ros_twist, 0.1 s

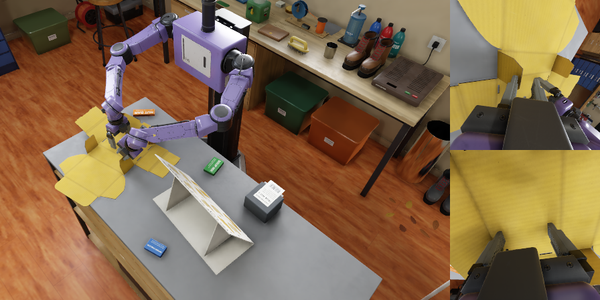R 575 -51 835, 0 0 -100, 98 22 0, 92. L 645 84 899, 12 -55 -83, 18 -81 56, 31. Base. Camera 1099 1036 2065, -51 -42 -75, -69 73 6

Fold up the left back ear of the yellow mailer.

right_twist: {linear: {x: 0.000, y: 0.000, z: 0.000}, angular: {x: 0.00, y: 0.00, z: 0.00}}
right_gripper: {position: 0.092}
left_twist: {linear: {x: 0.010, y: -0.047, z: -0.108}, angular: {x: 0.00, y: 0.00, z: 0.00}}
left_gripper: {position: 0.028}
cmd_vel: {linear: {x: 0.000, y: 0.000}, angular: {z: 0.00}}
